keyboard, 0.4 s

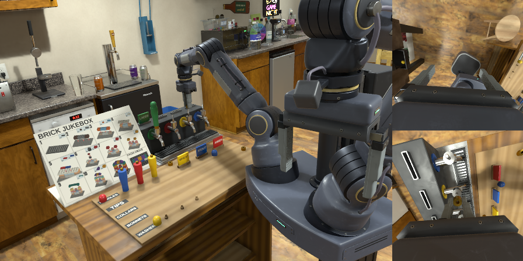R -81 467 1491, 0 100 0, 59 -1 -81, 20. L 166 245 397, 0 100 0, -73 0 69, 110. Base. Camera 674, -3 38 93, 100 8 0

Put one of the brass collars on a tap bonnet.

R> a1 f2 w2 q2 x7
